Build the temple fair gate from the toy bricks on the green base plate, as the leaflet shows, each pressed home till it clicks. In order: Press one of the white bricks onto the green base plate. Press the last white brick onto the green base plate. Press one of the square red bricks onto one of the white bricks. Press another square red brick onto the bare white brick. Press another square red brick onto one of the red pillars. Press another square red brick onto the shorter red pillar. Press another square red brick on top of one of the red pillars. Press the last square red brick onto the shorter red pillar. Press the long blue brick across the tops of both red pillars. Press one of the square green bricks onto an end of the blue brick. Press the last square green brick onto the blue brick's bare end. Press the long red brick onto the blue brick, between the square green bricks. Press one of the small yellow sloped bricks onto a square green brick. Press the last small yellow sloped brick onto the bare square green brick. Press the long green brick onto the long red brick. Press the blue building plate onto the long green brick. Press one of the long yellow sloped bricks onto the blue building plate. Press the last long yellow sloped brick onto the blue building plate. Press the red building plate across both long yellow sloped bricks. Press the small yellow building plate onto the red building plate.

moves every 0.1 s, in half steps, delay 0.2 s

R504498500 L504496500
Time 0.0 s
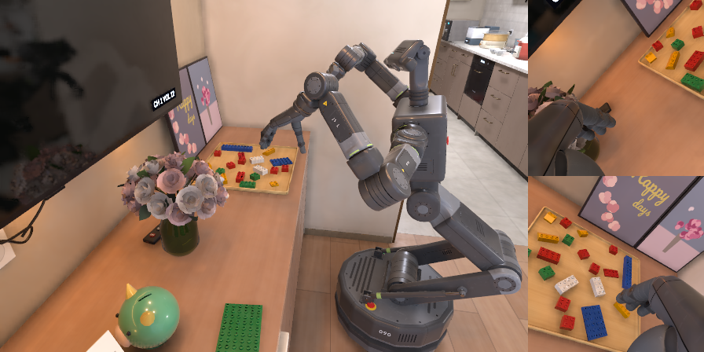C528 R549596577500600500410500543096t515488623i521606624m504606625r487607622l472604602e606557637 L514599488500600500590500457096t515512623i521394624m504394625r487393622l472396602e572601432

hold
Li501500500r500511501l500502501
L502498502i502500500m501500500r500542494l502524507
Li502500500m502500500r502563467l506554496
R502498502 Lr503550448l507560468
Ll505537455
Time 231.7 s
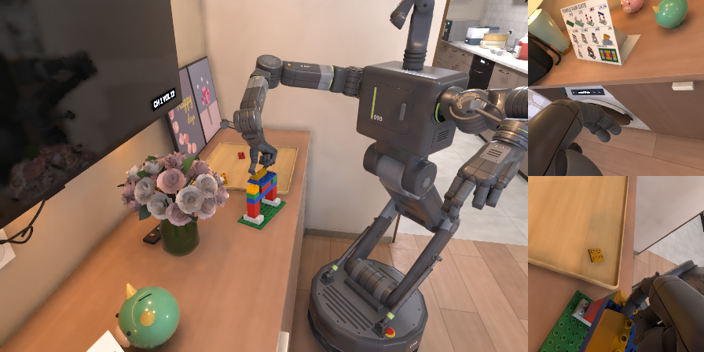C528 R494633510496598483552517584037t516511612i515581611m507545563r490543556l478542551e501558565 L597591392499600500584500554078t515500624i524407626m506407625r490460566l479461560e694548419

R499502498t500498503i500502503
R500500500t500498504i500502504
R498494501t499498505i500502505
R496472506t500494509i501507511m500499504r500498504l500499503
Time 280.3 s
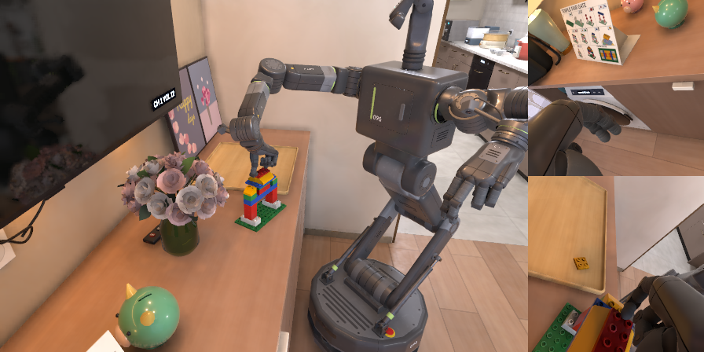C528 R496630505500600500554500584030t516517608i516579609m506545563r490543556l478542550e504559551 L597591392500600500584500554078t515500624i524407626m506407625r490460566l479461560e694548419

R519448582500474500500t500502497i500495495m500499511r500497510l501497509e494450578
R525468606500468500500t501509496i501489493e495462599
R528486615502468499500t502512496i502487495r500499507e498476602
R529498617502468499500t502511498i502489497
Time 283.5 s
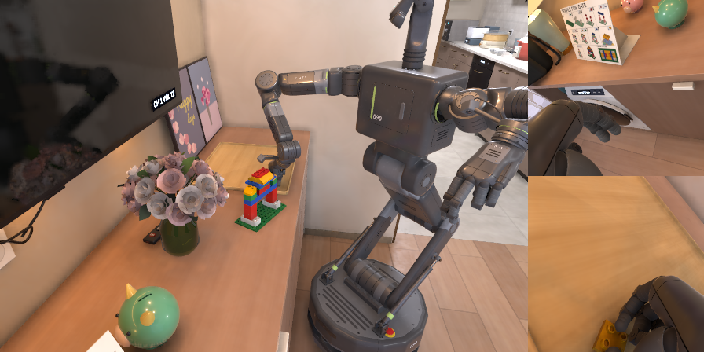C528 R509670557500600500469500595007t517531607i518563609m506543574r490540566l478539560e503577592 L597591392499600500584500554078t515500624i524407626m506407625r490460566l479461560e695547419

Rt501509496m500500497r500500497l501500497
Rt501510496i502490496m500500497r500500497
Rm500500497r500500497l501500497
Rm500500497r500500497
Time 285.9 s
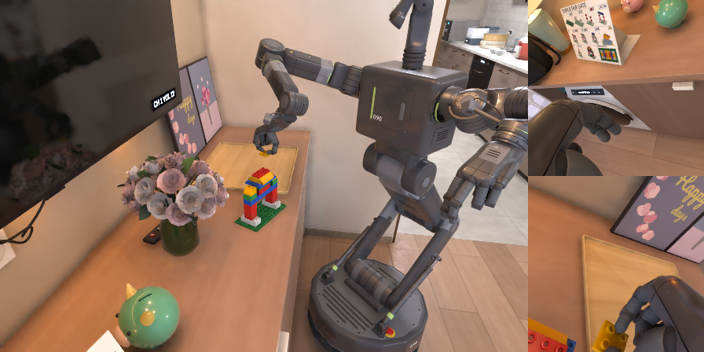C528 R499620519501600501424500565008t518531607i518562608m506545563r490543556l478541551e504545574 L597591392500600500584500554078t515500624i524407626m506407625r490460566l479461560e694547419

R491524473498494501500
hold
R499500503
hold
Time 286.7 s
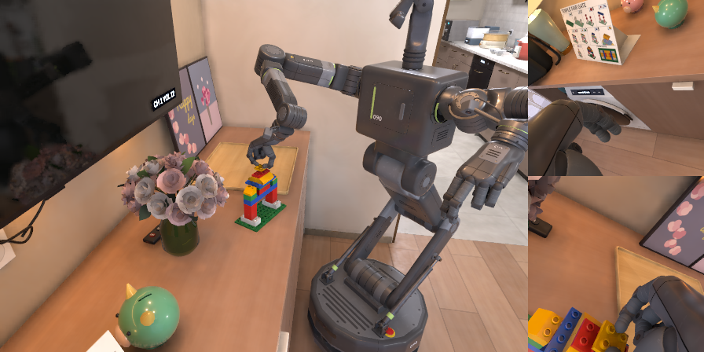C528 R496625506500600500418500557008t518531607i518562608m506545563r490543556l478541551e503549563 L597591392500600500584500554078t515500624i524407626m506407625r490460566l479461560e694547419

R501506504
R502504499
R502502499
R501500502
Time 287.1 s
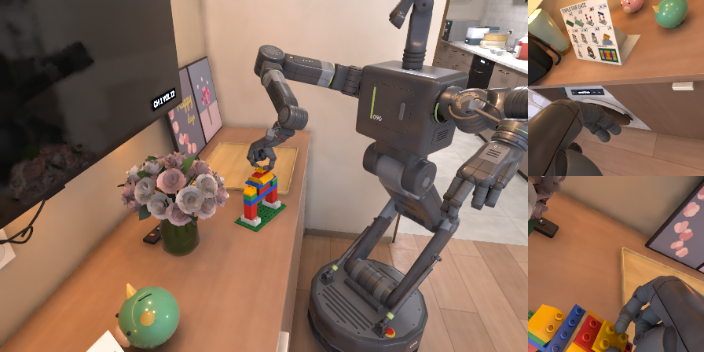C528 R496627506500600498416501554008t518531607i518562608m506545563r490543556l478541551e503550564 L597591392500600500584500554078t515500624i524407626m506407625r490460566l479461560e694547419

R498500507
R496500506
R493500504
R496500499
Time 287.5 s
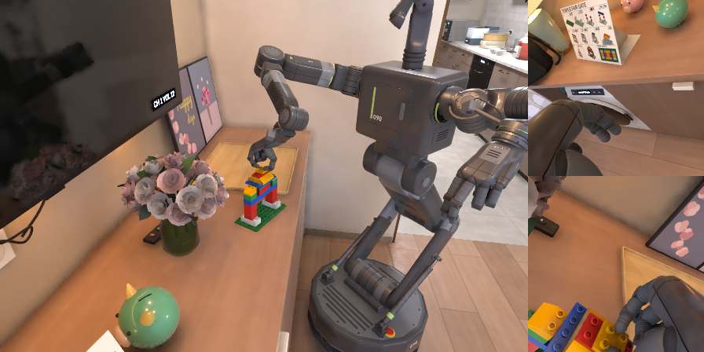C528 R496628506500600498416501554008t518531607i518562608m506545563r490543556l478541551e503550564 L597591392500600500584500554078t515500624i524407626m506407625r490460566l479461560e694547419

R499500498
R501502497
R501504502t500511495
R501508502
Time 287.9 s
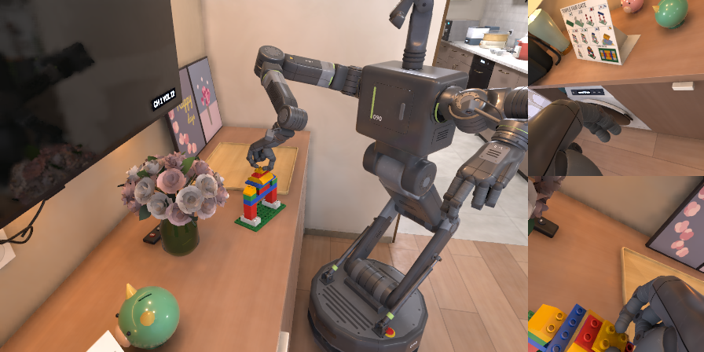C528 R496628506500600498416501554008t518531607i518562608m506545563r490543556l478541551e503550564 L597591392500600500584500554078t515500624i524407626m506407625r490460566l479461560e694547419

R501514504
R499520504
R499522504
R499518504
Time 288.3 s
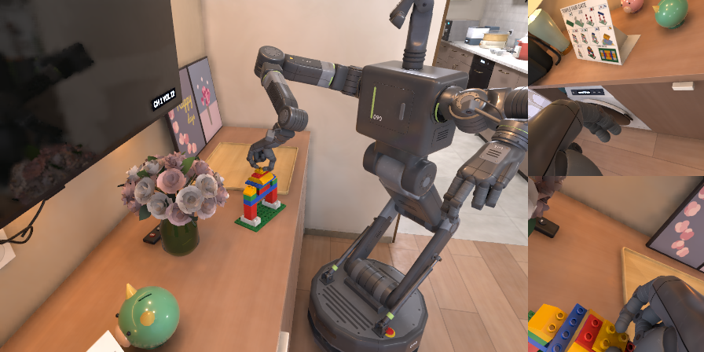C528 R496628506499600497416501554008t518531607i518562608m506545563r490543556l478541551e503551564 L597591392499600500584500554078t515500624i524407626m506407625r490460566l479461560e694547419

hold
hold
R499510503t500505498i501494498
R500502500t500500501i500499500
R500500500t500499500i500501500
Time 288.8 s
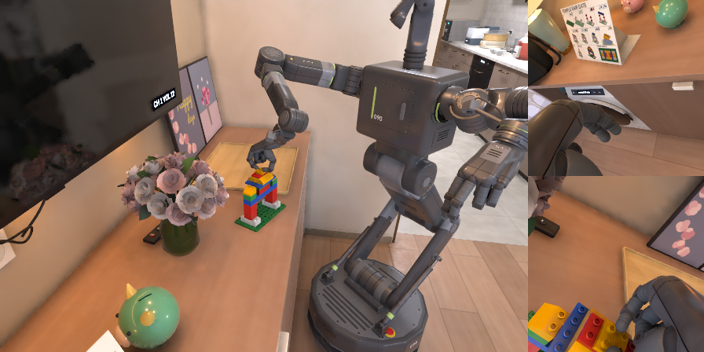C528 R496629506498600497416500554008t518531606i518563607m506545563r490543556l478541551e503551564 L597591392499600500584500554078t515500624i524407626m506407625r490460566l479461560e694547419

Rt500498500i500502500
R500498500t500497501i500503500
R499492503t500499500i500501501
R499470504t499495500i499506501m500500501r500499501l500500501
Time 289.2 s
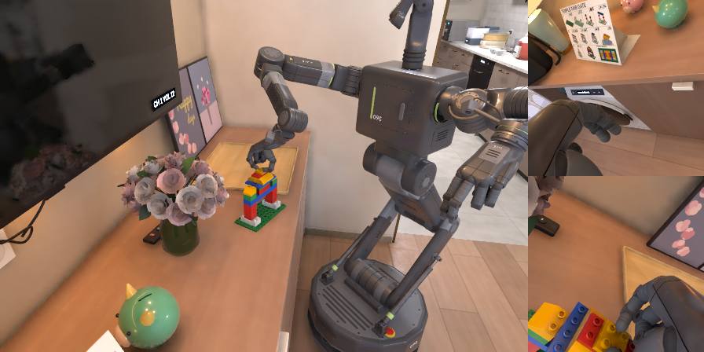C528 R496629505499600498416501554009t518530606i518563607m506545563r490543556l478541551e503551563 L596591392500600500584500554078t515500624i524407626m506407625r490460566l479461560e694548419

R497446509t499490500i499510500m500499505r500498504l500499503
R491426530502498499500t498488503i498515503m500498507
R483422556t497485511i498516512m500498508r500499506l501498505
R475440584502500499500t498485516i498516517m500500506l500500503e510468594
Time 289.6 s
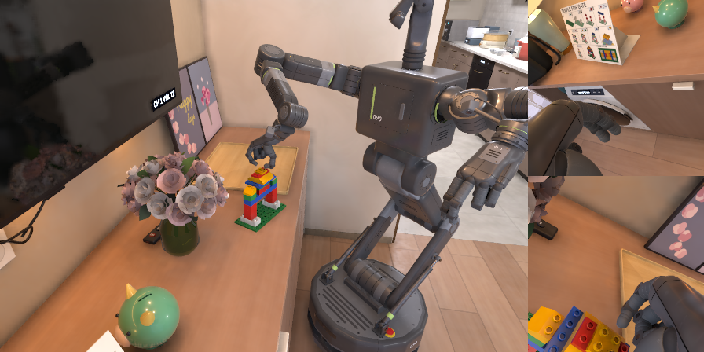C528 R496624506499600498416501554018t517524606i517570608m506545564r490542557l478541552e503548565 L597591392500600500584500554078t515500624i524407626m506407625r490460566l479461560e694547419

R469462603t502485513i500513512m500500504r500500502l500500503e513484609
R466478613r500500502e518498618
R469484608502500499500t501496502m500500501r500500502l501500502
R474488591t500498501r500500502
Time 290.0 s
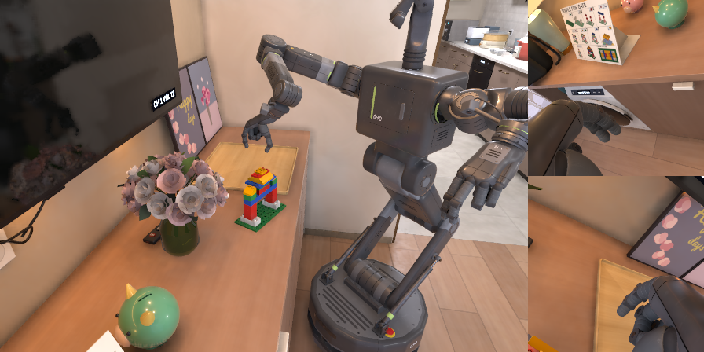C528 R491612521500600499416500554048t515504622i515592625m506544573r490541563l478540557e505542583 L597591392499600500584500554078t515500624i524407626m506407625r490460566l479461560e694547419

R479492570r500500502
R488494540t499499500l500499501
Rr500499501
hold
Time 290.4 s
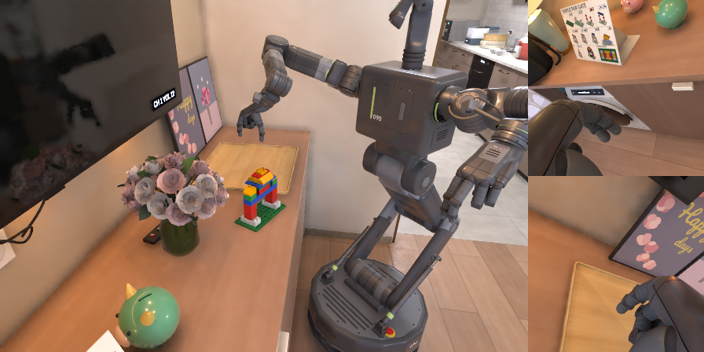C528 R486609540500600499416501554054t517500625i515594625m506543574r490541565l479540558e510545603 L597591392499600500584500554078t515500624i524407626m506407625r490460566l479461560e695547420

Rt499500500
hold
R498500501l501500500
hold
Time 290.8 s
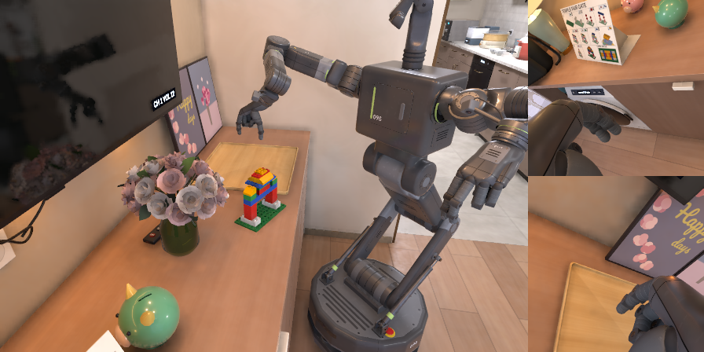C528 R485609541500600499416500554054t516499625i515594625m506543574r490540566l478539559e510545605 L597591392500600500584500554078t515500624i524407626m506407625r490460566l479461560e695547420

R496500501
hold
hold
hold
hold
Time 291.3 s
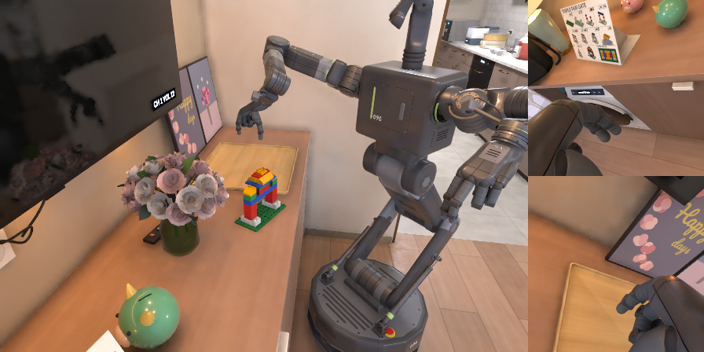C528 R485609541500600500416500554054t515499625i515594625m506543574r490540566l479539559e510545605 L597591392500600500584500554078t515500624i524407626m506407625r490460566l479461560e694547419

hold
hold
hold
hold
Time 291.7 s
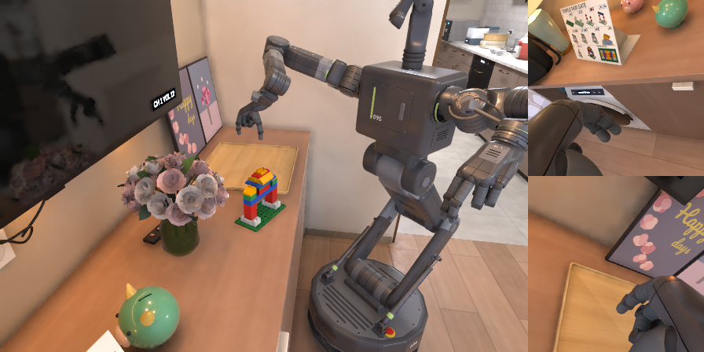C528 R485609542500600500416500554054t515499625i515594625m506543574r490540566l479539559e510545605 L597591392500600500584500554078t515500624i524407626m506407625r490460566l479461560e694547419

hold
hold
hold
hold
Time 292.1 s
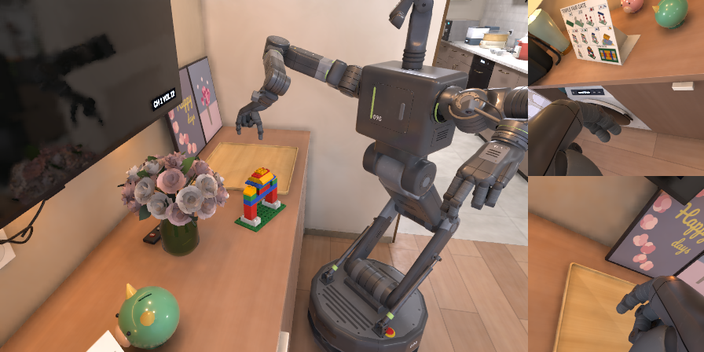C528 R485609541500600500416500554054t515499625i515594625m506543574r490540566l479539559e510545605 L597591392500600500584500554078t515500624i524407626m506407625r490460566l479461560e694547419

done
